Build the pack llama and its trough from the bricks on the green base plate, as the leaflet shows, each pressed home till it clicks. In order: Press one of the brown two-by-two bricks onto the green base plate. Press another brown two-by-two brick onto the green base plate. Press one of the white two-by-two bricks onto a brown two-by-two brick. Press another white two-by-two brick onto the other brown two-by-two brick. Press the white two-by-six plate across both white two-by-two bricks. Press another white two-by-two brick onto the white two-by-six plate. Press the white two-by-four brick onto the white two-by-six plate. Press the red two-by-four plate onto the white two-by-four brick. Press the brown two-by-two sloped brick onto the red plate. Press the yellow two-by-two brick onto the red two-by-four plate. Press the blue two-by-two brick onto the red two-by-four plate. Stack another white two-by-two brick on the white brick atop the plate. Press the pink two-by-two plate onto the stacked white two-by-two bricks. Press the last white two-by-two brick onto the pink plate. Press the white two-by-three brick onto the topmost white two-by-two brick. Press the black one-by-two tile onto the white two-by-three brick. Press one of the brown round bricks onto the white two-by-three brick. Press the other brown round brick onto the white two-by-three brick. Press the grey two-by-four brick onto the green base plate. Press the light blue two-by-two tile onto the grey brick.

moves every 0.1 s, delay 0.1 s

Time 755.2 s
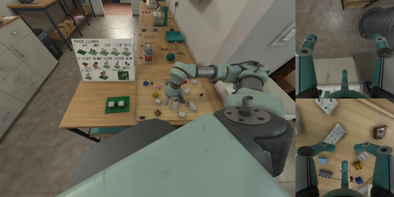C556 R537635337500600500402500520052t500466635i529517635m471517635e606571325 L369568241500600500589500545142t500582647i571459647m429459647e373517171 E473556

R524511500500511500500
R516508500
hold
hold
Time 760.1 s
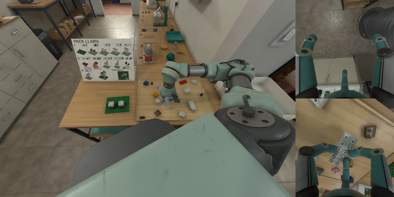C556 R525633336503600500400503501027t500470634i513512629m487512629e593574333 L369568241500600500589500545142t500582647i571459647m429459647e373517171 E473556

R437491495501459497500
R437491495502459497500
R437491495502459497500
R437491495502459498500
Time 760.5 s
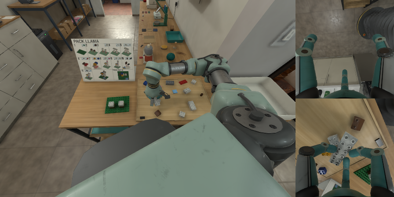C556 R503631334506600503411507454028t500470634i513512629m487512629e566573345 L369568241500600500589500545142t500582647i571459647m429459647e373517171 E473556

R438492495502458498500
R438492495502458498500
R438492495503459498500
R438491495503459499500
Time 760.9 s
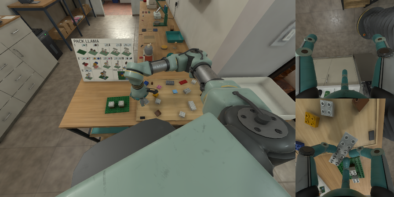C556 R484629333506600508439510421028t500470634i513512629m487512629e546568349 L369568240500600500589500545142t500582647i571459647m429459647e373517170 E473556

R438491495503459499500
R438492495503459500500
R439495495503460500500
R440502495503464500500
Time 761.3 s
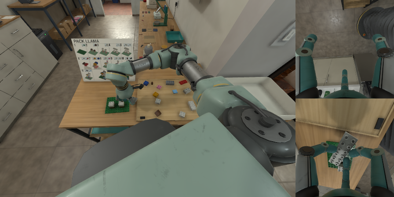C556 R465627332503599513478513403028t500470634i513512629m487512629e528563348 L369568240500600500589500545142t500582647i571459647m429459647e373517171 E473556

R444511495503471500500
R458520496502481501500
R475524497
R489520499
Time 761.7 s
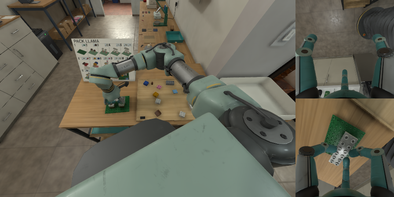C556 R449630331499599515507515401028t500470634i513512629m487512629e515564345 L369568241500600500589500545142t500582647i571459647m429459647e373517171 E473556

R497512499500498501500
hold
hold
hold
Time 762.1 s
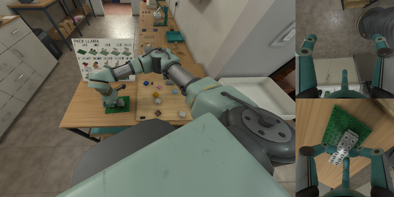C556 R447634331498599515509515402028t500470634i513512629m487512629e515567344 L369568240500600500589500545142t500582647i571459647m429459647e373517170 E473556

hold
hold
hold
R502498500
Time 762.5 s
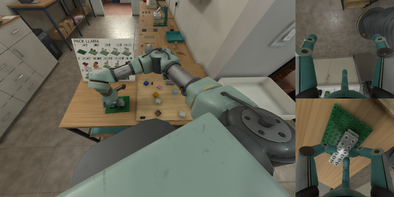C556 R447634331498599515509515402028t500470634i513512629m487512629e515567344 L369568241500600500589500545142t500582647i571459647m429459647e373517171 E473556

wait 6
R502499500
hold
hold
R503502499499500499500
R504506498498500498500
R504507497
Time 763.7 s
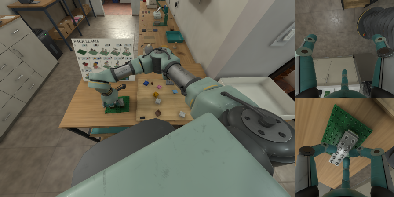C556 R448635331499599515509515402028t500470634i513512629m487512629e515567344 L369568241500600500589500545142t500582647i571459647m429459647e373517171 E473556

R503506498
R502503498
R502502499
hold
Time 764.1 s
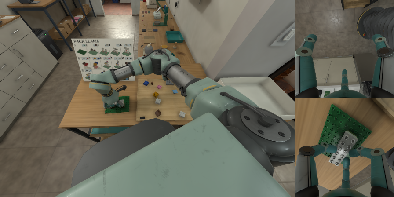C556 R448637331500599514509513401028t500470634i513512629m487512629e515568343 L369568241500600500589500545142t500582647i571459647m429459647e373517171 E473556

R501502499
R501504500
R501506500
Rt500509496i500495499m500495499
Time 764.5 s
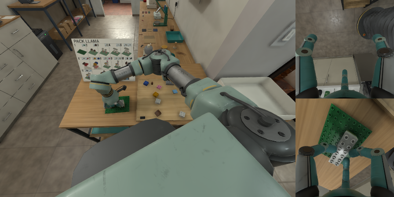C556 R448637331500599514509514401028t500470633i513512629m487512629e514568344 L369568241500600500589500545142t500582647i571459647m429459647e373517171 E473556

R502504499
hold
Ri499495499
hold
hold
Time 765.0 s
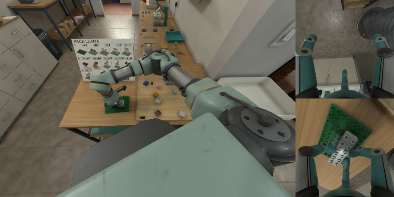C556 R448637331500599514509514401028t500470633i513512629m487512629e514568344 L369568241500600500589500545142t500582647i571459647m429459647e373517171 E473556

Ri499496499m501496499
R502502500t500506498i503498501m497498501
Rt500501500i510503504m490503504
R502499500498500500500t500497501i515506506m485506506
R501493500495500500500i515505506m484506506
R501484502491500500500t500495502i511503503m489503503
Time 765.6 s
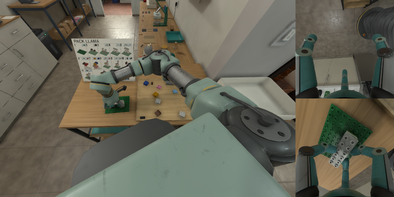C556 R448638331500599513510513401041t500469633i523516633m477516633e515569344 L369568241500600500589500545142t500582647i571459647m429459647e373517171 E473556

R501482506489500500500i505501501m495500501
R501484509489501500500t500499501i501500500
R501489508
R500494505495500500500m501500500
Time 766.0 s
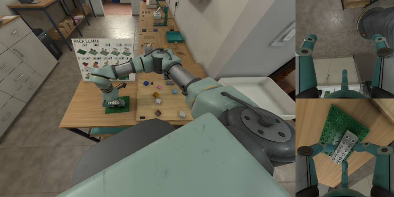C556 R448634332500600504509504401053t500465635i530517635m470517635e517567344 L369568240500600500589500545142t500582647i571459647m429459647e373517171 E473556

hold
R501498500
hold
hold
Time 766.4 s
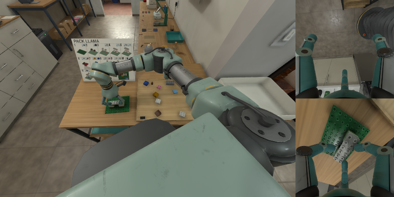C556 R448633333500600500509500400052t500466635i530517635m471517635e517567345 L369568240500600500589500545142t500582647i571459647m429459647e373517171 E473556

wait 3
Rt500505498i496497498m504498498
R501500500
Ri496498498m504498498
R502501499i497499499m503498499
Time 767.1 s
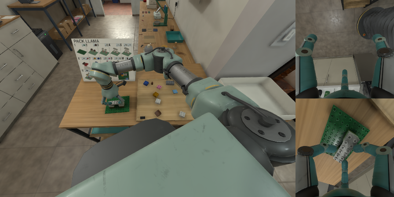C556 R448633333500600500509500400044t500471633i526515634m474515633e517567345 L369568240500600500589500545142t500582647i571459647m429459647e373517171 E473556

Ri494497499m505497499
hold
R502500499t500496501i495497500m504497500
R501500500i496497500m504497500
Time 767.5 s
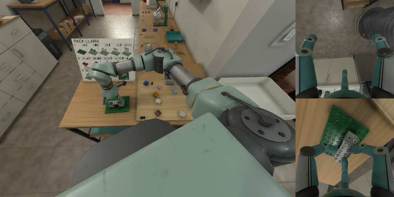C556 R448633333500600500509500400036t500470633i521512633m479512632e517567345 L369568240500600500589500545142t500582647i571459647m429459647e373517171 E473556

Ri496497500m504498500
R501500500i495497500m504498500
Ri495497500m504498500
R501500499i495498500m504498500
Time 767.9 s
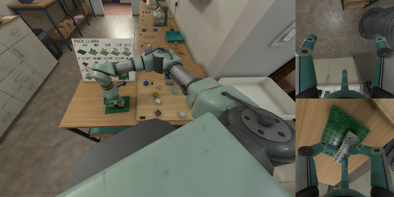C556 R448634333500600500509500400031t500467634i516509633m483510633e517567344 L369568240500600500589500545142t500582647i571459647m429459647e373517171 E473556

Ri495497500m504498500
R501500499i495497500m504498500
Ri495497500m504497500
R502500500i495497500m504497500
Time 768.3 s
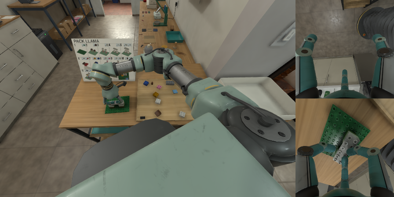C556 R448634333500600500509500400024t500467634i510506633m487507633e517568344 L369568240500600500589500545142t500582647i571459647m429459647e373517171 E473556

R502500500i495497500m504497500
R502502500i495497500m504498500
R501508499m504498500
R501514499m504498500
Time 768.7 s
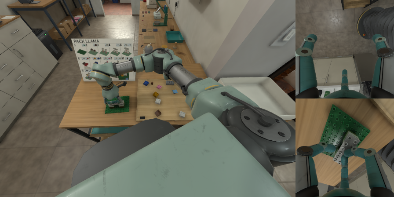C556 R448634333500600500509500400017t500467634i505503633m491505633e517568344 L369568241500600500589500545142t500582647i571459647m429459647e373517171 E473556

R501519499m505498500
R502522500t500501500i498500499m501500499
R503521501t500504499i495499497m504498498
R503517502t500507498i491497496m506497496
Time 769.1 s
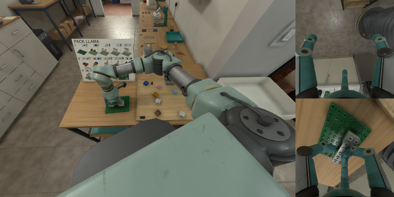C556 R447637333500600500510500400013t500468634i505500629m493502629e516570345 L369568241500600500589500545142t500582647i571459647m429459647e373517172 E473556

R503509502t500508497i489497495m509496496
R502500503i490497496m508497497
R502492503
R502487503i491498496m508498497
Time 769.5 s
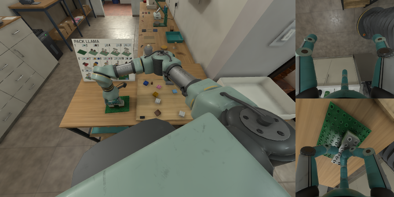C556 R447636333500600500510500400008t500476631i504498629m493500629e516569345 L369568241500600500589500545142t500582647i571459647m429459647e373517172 E473556

R502486500
Ri492499494m507499495
Rt500494502i502504503m499503503
Rt500495502m500502503
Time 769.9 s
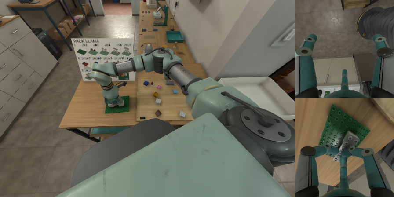C556 R448633333500600500509500400009t500475631i504498630m493500630e517567344 L369567240500600500589500545142t500582647i571459647m429459647e373517170 E473556

Ri502504503m500502503
Rm501500501
Ri500501500m502500500
hold
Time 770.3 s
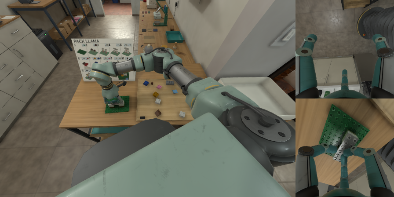C556 R448633333500600500509500400013t500471633i507501633m492502633e517567344 L369568241500600500589500545142t500582647i571459647m429459647e373517171 E473556

R502498499t500497501i499500498m501501498
R502491499t500501500i494498495m505498495
R502483499t500504498i491496492m508496492
R501482500t500506498i490495492m510495492
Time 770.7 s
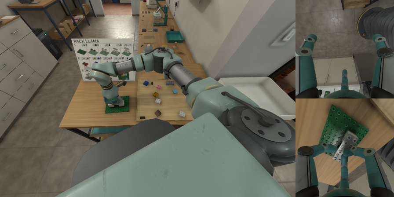C556 R448632333500600500509500400012t500471633i506500631m493502631e517566345 L369568240500600500589500545142t500582647i571459647m429459647e373517171 E473556

hold
hold
Rm508498495
Ri492500495m507498495
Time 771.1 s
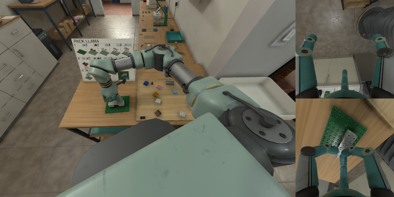C556 R448629333500600500509500400008t500476631i505497629m494499630e517564345 L369568240500600500589500545142t500582647i571459647m429459647e373517170 E473556

hold
Ri494498495m506498495
Rt500497503i497501499m503500499
Rt500487510i512508511m486509513
Rt500466517i538523523m461523522
Rt500451513i559534519m439536517
Rt500457505i557536507m445534505
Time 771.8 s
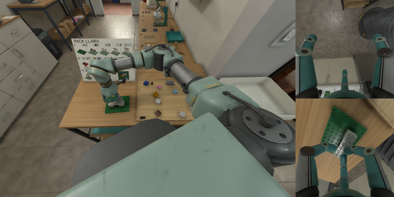C556 R448629333500600500509500400052t500454646i525508646m473512647e517564345 L369568240500600500589500545142t500582647i571459647m429459647e373517171 E473556

Rt500477499i534524497
Rt500489498i517514494m486511495
hold
Rt500497499i503503498
